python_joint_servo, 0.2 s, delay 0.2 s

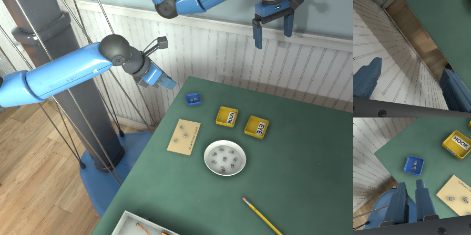R joints -43 -23 126 11 -67 161, 299 46 130, 30 53 -79, 87 -49 0, 16. L joints 14 16 103 3 -106 122, 546 319 181, 22 0 -98, -69 -70 -15, 94. Torso joints 756. Camera 624 -459 647, -34 56 -75, 89 45 -7
right.servo_j([-0.755, -0.403, 2.200, 0.198, -1.172, 2.817])
right.gripper.move(0.016)
left.servo_j([0.245, 0.271, 1.795, 0.058, -1.853, 2.130])
left.gripper.move(0.094)
torso.move(0.756)

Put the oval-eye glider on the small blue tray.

finish()
